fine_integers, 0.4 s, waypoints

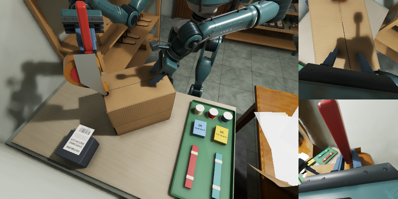R 723 -239 427, 76 56 -33, 63 -76 17, 22. L 592 -89 246, 18 -50 -85, -94 -33 0, 61. Base. Camera 1000 55 682, -54 -22 -81, -36 93 -1
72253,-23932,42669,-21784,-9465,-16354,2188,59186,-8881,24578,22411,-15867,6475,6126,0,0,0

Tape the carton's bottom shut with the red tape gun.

70535,-21720,42337,-21902,-10363,-16995,4,59243,-8765,23786,22483,-15923,6347,6130,-5,2,2
